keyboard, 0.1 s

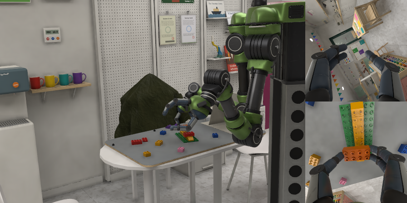R 178 593 2099, 0 100 -1, 98 0 22, 58, tips 0 -37 145, 12 39 146, -12 38 146. L 49 309 1179, -92 29 -26, 38 84 -39, 43, tips 0 30 145, 12 -29 146, -12 -29 146. Base. Camera 1422, -1 20 98, 100 4 0

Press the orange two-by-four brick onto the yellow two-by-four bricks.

R> x15
